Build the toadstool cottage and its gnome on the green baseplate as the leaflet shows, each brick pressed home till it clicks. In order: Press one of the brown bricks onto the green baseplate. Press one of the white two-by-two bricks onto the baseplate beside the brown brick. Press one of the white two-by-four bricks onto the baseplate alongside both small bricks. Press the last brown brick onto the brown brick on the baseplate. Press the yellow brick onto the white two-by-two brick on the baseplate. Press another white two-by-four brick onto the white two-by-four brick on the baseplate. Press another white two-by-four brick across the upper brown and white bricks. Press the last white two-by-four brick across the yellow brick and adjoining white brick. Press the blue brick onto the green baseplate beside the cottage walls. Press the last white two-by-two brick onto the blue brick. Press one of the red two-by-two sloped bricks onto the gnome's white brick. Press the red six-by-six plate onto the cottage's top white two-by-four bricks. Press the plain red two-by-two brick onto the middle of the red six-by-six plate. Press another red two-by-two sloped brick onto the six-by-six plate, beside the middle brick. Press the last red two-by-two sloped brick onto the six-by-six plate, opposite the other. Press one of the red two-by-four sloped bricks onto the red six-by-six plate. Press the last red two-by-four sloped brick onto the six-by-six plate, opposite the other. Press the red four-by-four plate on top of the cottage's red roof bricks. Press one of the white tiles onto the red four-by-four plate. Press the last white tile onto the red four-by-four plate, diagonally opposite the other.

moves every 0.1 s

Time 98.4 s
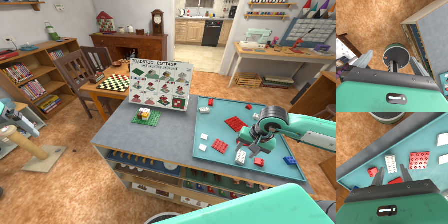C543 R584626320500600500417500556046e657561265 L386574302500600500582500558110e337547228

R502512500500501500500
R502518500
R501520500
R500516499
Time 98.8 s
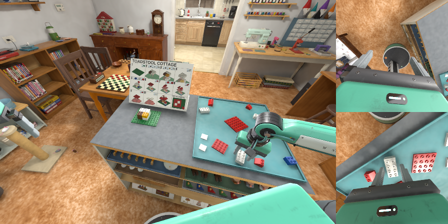C543 R584634320500600499418500557046e657560266 L386574302500600500582500558110e337547228

R500510499
hold
R500500499
hold
hold
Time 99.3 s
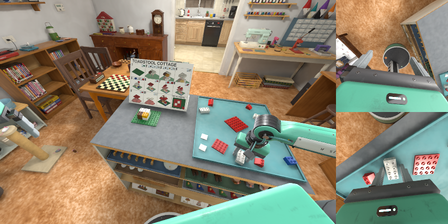C543 R584635320500600500418500557046e657560267 L386574302500600500582500558110e337547228

R500499499500500500460
R500499499500500500460
R500499499500500500462
hold
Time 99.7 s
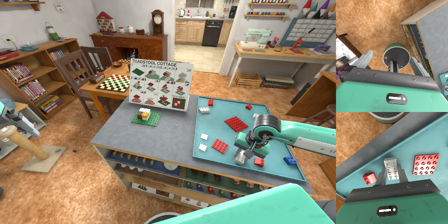C543 R584635320500600499418500557031e657560267 L386574302500600500582500558110e337547228

R500496499
R500489499
R499480500
R498471500
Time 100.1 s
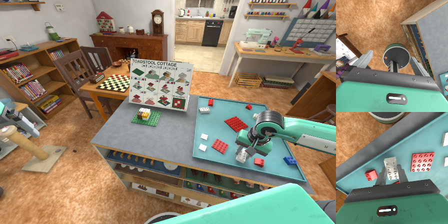C543 R584629321500600500418500557031e657560266 L386574302500600500582500558110e337547228

R491468504500499499500
R480470510
R466477518500498500500
R454483525500497500500e477478568
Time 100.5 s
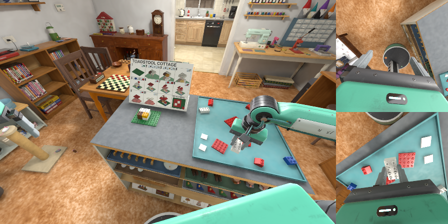C543 R573618327500600500416501555031e654557278 L386574302500600500582500558110e337547228

R448489529500497500500e468473575
R446493529500496500500
R445497528500495501500
R446499529500495501500
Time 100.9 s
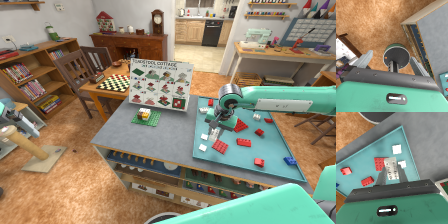C543 R550616340501600499413502550031e639547308 L387574301500600500582500558110e337547227

R445499530500496501500e451488554
R445499530500496501500e448488548
R445499530501495501500
R445500530501495501500
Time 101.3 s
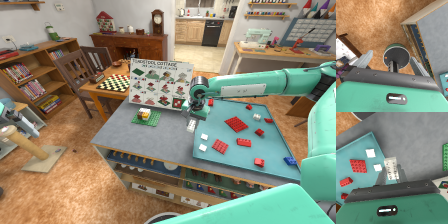C543 R527616353501600499410502544031e617542330 L387574301500600500582500558110e337547227

R446500529501496501500
R446500530500496500500
R446499530500495500500e443500525
R446499530501495501500e442502521
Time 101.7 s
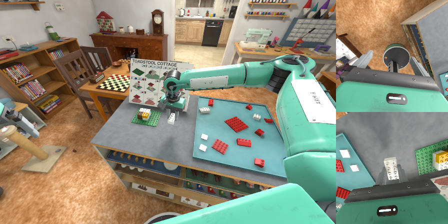C543 R503616366502600498407502538031e593542343 L387574301500600500582500558110e337547227

R446500530501495501500e442505517
R447500530501496501500e443506513
R447500531501496501500
R448502530500495501500
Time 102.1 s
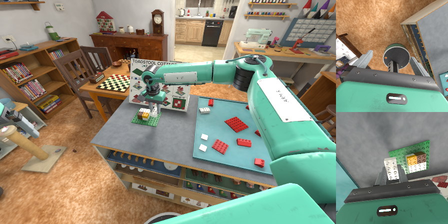C543 R480617379502600498405502532031e568544349 L387574301500600500582500558110e337547227

R451505529500495500500
R457507526501496500500
R466510521501496501500
R476513516501496501500
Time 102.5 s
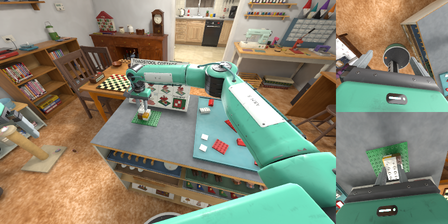C543 R462620389502600498403502525031e545549348 L387574301500600500582500558110e338547227

R486514510501497501500
R495512505501498500500
R501507502
R502502501
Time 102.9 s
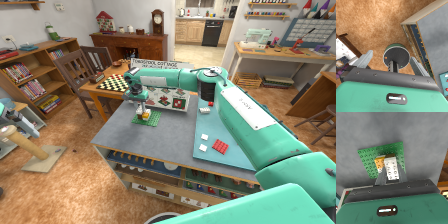C543 R459624392502600499403502523031e539553348 L387574301500600500582500558110e338547227

R502500500
hold
hold
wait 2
R503499499
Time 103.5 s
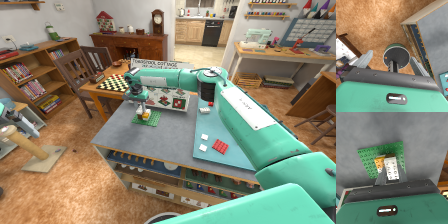C543 R459625392502600499403502523031e539554348 L387574301500600500582500558110e338547227

hold
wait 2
R501498499
hold
hold
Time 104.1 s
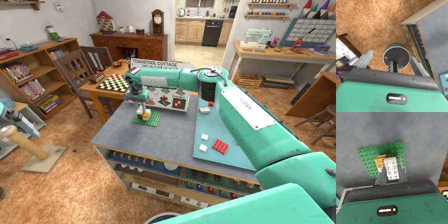C543 R459624392502600499403502523031e539553348 L387574301500600500582500558110e338547227

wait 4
R501500499500499501500
hold
R501501499
R501502498
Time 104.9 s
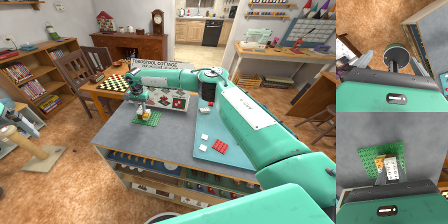C543 R459625392501600499402501522031e539554348 L387574301500600500582500558110e337547227

R502501497501500500500
R502500497
R500500499
R499500501
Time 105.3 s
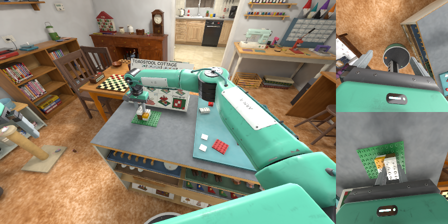C543 R459625392501600500402501522031e539554348 L387574301500600500582500558110e337547227

R500500502
R503500502
R505500500
R505501497
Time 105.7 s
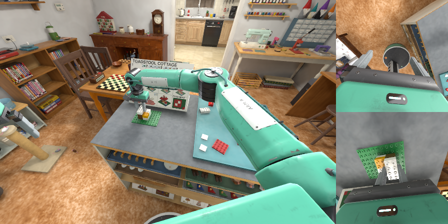C543 R460625392501600500402501522031e540554348 L387574301500600500582500558110e338547227

R502504497
R500508498
R499512499499500500500
R500516499
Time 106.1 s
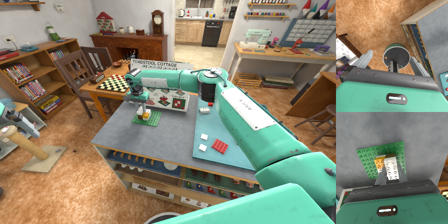C543 R459626393501600500402501522031e539555349 L387574301500600500582500558110e337548228

R500516499
R500514499501500500500
hold
hold
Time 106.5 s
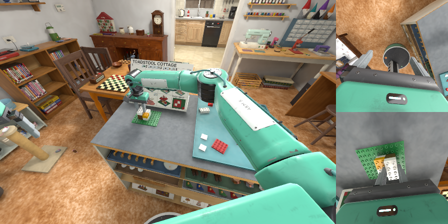C543 R459627393501600501403501522031e539555349 L387574302500600500582500558110e337548228

hold
R501510499
R501506499
R501503499
R501500499
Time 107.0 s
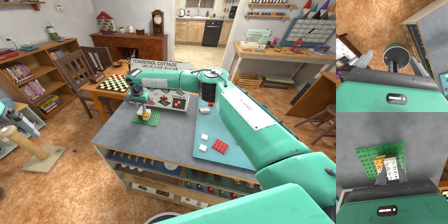C543 R460627392501600501403501522031e539554348 L387574301500600500582500558110e337547228

R501499499
R501499498499500500512
R502499498
hold
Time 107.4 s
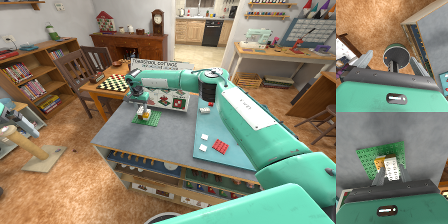C543 R460627392502600500403501522043e540554348 L387574301500600500582500558110e338547227

hold
R501498499
R501493499
R501486499
R504478499
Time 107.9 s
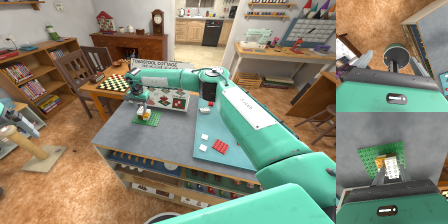C543 R460624392502600500403501522043e540553348 L387574301500600500582500558110e338547227

R509474500
R522476502500499500500
R535480503500498500500
R549485506500497500500e544488502
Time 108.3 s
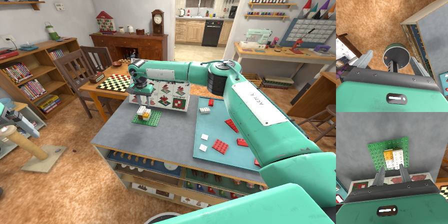C543 R468614393502600500402502521043e549547349 L387574301500600500582500558110e338547227

R557490507500496500500e549492501
R562494507500496500500e552496499
R561498506500495500532e551499496
R562499507499494500500e549498493
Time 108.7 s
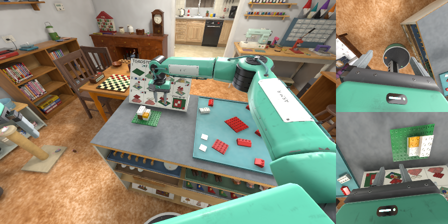C543 R493612396501600501401501515048e572544348 L387574301500600500582500558110e337547227

R561499507499494500500
R561500506500495500500
R561503506500495500500
R561506506500494500500
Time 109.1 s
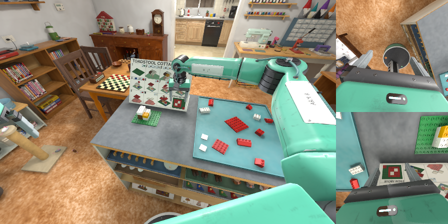C543 R519612398500600500400500506075e593544343 L387574301500600500582500558110e337547227

R560509506499494500500
R559512505499494500500
R556515505500495500500e530506485
R550516503500495500500 Le500498501
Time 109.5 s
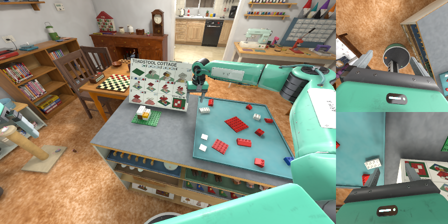C543 R543617401500600500400500497075e609548336 L387574301500600500582500558110e337547227

R542516502500494500500
R533515501500495500500
R525514501500496499500
R517509500500497499500
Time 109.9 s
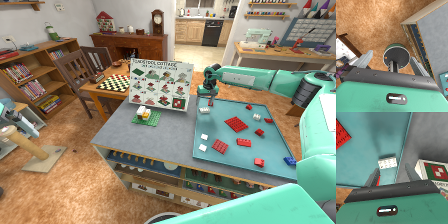C543 R558624402500600499401500490075e616551331 L387574301500600500582500558110e337547227

R510505500
R504502499501499500500
R502500499
hold
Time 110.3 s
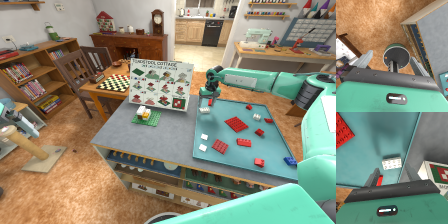C543 R561626402500600500401500488075e618551330 L387574301500600500582500558110e337547227

hold
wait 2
R499499499
hold
R499499499
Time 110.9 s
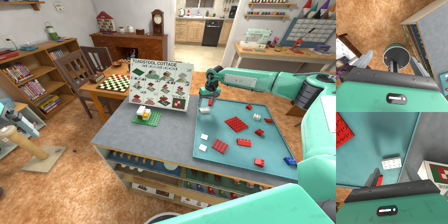C543 R561626402500600500401500488075e617551331 L387574301500600500582500558110e337547227

hold
hold
hold
R501505499
R501511500
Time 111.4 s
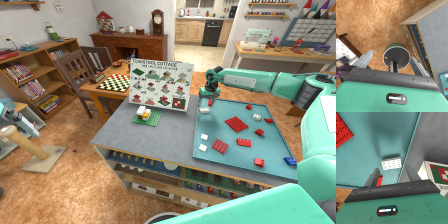C543 R561627402500600500401500488075e617552331 L387574301500600500582500558110e337547227

R501517500
R501519500
R500515499
R500509499
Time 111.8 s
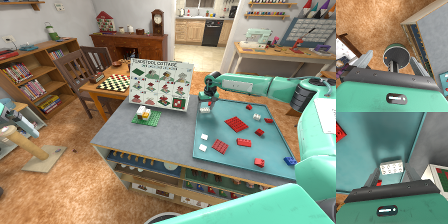C543 R561635402500600500401500488075e616555331 L387574301500600500582500558110e337547227

R500503499
hold
hold
R500499499500501500460
R500499499500501500460
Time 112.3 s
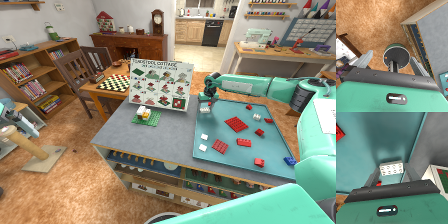C543 R561635402500600500401500488065e616555332 L387574301500600500582500558110e337547227

R500499499500500500460
R501499499500500501490
R501496499500500501490
R501489499500500500490
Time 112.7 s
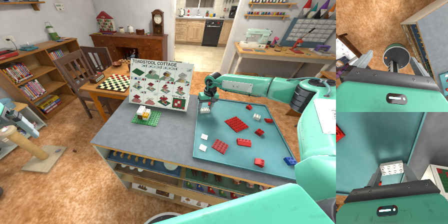C543 R561635402500600500401500489063e617555331 L387574301500600500582500558110e337547227

R500477499
R499464498
R495457496500502500500
R489457493500506500500
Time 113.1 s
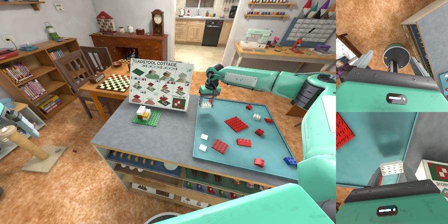C543 R560621401500600500401500490063e618551330 L387574301500600500582500558110e337547227

R481465489500512500500e493482503
R472476486499520500500
R462486484499527500500
R450494483499533500500
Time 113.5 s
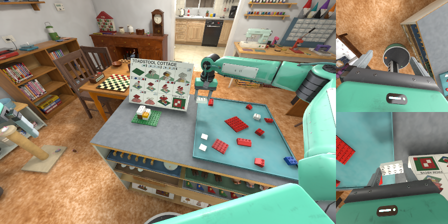C543 R548610396500600499402500518063e614544332 L387574301500600500582500558110e337547227

R444498485500536500500
R441499488500537500500
R440499491500537501500e457493520
R439500493500537501500
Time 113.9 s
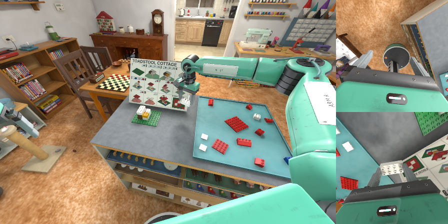C543 R523610392501600499425501566063e599542340 L387574301500600500582500558110e337547227

R440499495500536501500
R440499496500536501500
R440499497500537500500
R440501498500537500500
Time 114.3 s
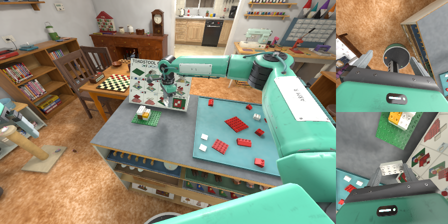C543 R497610391501600498470502595063e577541347 L387574301500600500582500558110e337547227

R443503498500535500500
R448506498500531500500e447503503
R457509498501524501500
R467512499501516501500
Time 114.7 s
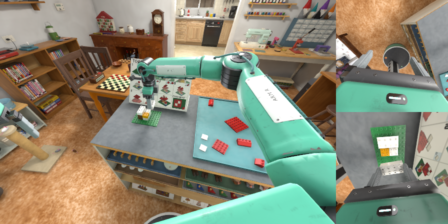C543 R474613390501600498515501599063e556542349 L387574301500600500582500558110e338547227

R480516499501509500500
R492520499
R499518499500501501500
R501513499
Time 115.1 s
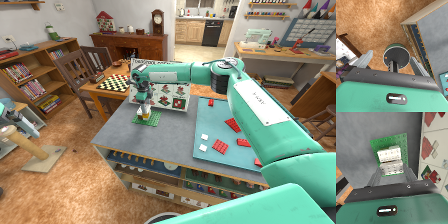C543 R468621390501600499523501597063e549547349 L387574301500600500582500558110e338547227

R501507500
hold
hold
hold
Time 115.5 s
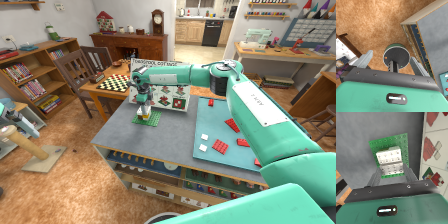C543 R468623390500600499523501597063e549548349 L387574301500600500582500558110e337547227

hold
hold
hold
R502499499
hold
R502499499
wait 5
R500500499
R498501498501499499500
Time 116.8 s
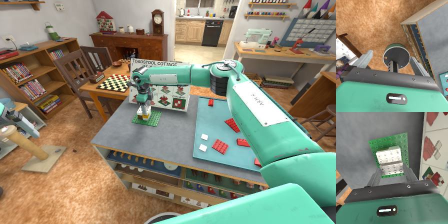C543 R468623390500600499523501597063e549548349 L387574301500600500582500558110e337547227

R498502498
R499502499
R501502499
R501500497
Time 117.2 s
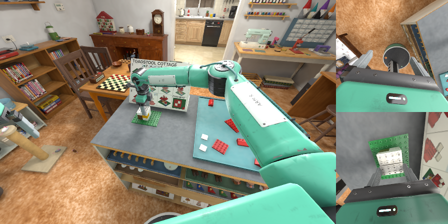C543 R467625390501600499522500598063e548549349 L387574301500600500582500558110e338547227

R501500498
R501500500
R501500502
R502500503
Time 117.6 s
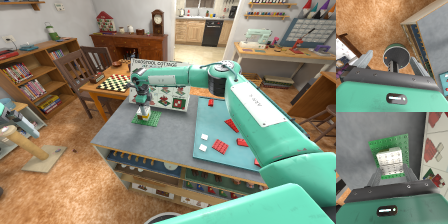C543 R467625390501600499522500598063e547549349 L387574301500600500582500558110e337547227

R502500500
R502501498
R502504497
R502508498
